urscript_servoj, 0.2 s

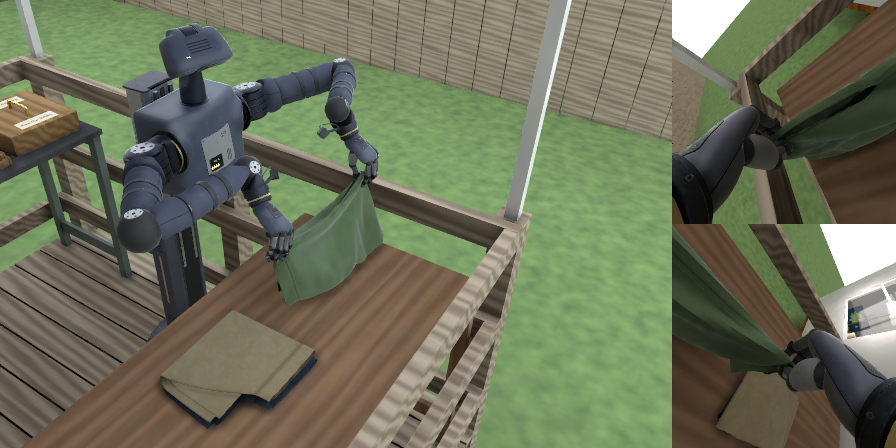R joints 98 53 -89 134 62 -99 73, 442 -211 240, -5 -26 -96, 100 -1 -5, 0, tips 19 53 119, 23 64 127, 4 48 123, -12 49 122, -27 51 109. L joints 100 61 -92 129 68 -78 66, 471 206 242, -5 0 -100, -100 7 5, 0, tips 17 -45 122, 21 -59 126, 5 -56 125, -13 -51 122, -28 -53 109. Torso joints 673. Base. Camera 1149 -1212 1224, -38 71 -59, 88 48 2
servoj([1.7178, 0.9237, -1.5598, 2.3386, 1.0907, -1.7229, 1.2696]) # right
rq_move(255) # right
set_thumb([0.019, 0.053, 0.119]) # right
set_index([0.023, 0.064, 0.127]) # right
set_middle([0.004, 0.048, 0.123]) # right
set_ring([-0.012, 0.049, 0.122]) # right
set_little([-0.027, 0.051, 0.109]) # right
servoj([1.7503, 1.0727, -1.5980, 2.2465, 1.1852, -1.3598, 1.1555]) # left
rq_move(255) # left
set_thumb([0.017, -0.045, 0.122]) # left
set_index([0.021, -0.059, 0.126]) # left
set_middle([0.005, -0.056, 0.125]) # left
set_ring([-0.013, -0.051, 0.122]) # left
set_little([-0.028, -0.053, 0.109]) # left
set_torso([0.673])
set_base([0.000, 0.000, 0.0000])

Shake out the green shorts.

servoj([1.7199, 0.9243, -1.5573, 2.3430, 1.0937, -1.7262, 1.2736]) # right
set_thumb([0.021, 0.079, 0.102]) # right
set_index([0.019, 0.032, 0.114]) # right
set_middle([0.005, 0.043, 0.120]) # right
set_ring([-0.012, 0.050, 0.122]) # right
set_little([-0.027, 0.052, 0.109]) # right
servoj([1.7524, 1.0750, -1.5969, 2.2514, 1.1860, -1.3626, 1.1573]) # left
set_thumb([0.021, -0.079, 0.101]) # left
set_index([0.019, -0.033, 0.114]) # left
set_middle([0.005, -0.046, 0.119]) # left
